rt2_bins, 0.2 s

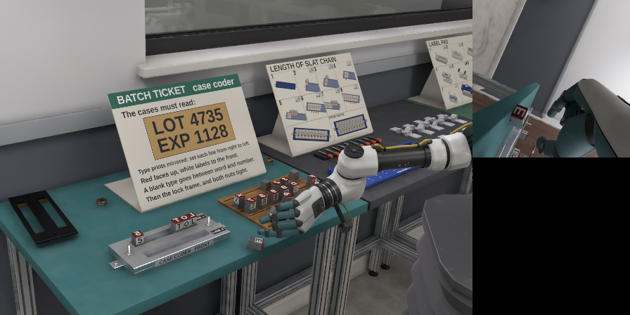R 424 -272 58, 95 8 -30, -8 100 0, 18, tips 15 23 124, 15 70 125, 7 43 74, -9 41 66, -22 39 59. Base. Camera 335 744 637, 14 -91 -38, -98 -17 5

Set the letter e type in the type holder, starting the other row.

0 129 128 125 128 128 128 206 128 128 128 128 128 128 128 128 128 128 128 128 128 128 128 128 128 128
